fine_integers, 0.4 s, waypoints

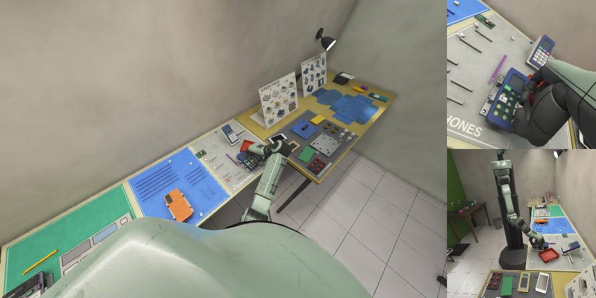R 598 245 42, 1 1 -100, 27 96 1, 5, tips 22 38 128, 25 72 131, 8 53 77, -13 51 68. Base. Head 40 52. Camera 88 49 805, 47 40 -78, 64 -76 0
59831,24506,4194,4340,31058,204,520,2213,3806,12845,2471,7153,13106,818,5320,7659,-1340,5076,6774,0,0,0,7007,9007

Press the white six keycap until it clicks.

60092,25809,3873,4683,30833,1610,361,2213,4006,12845,2371,7252,13106,819,5207,8823,-1333,4844,7856,-52,-1,2,7005,9007
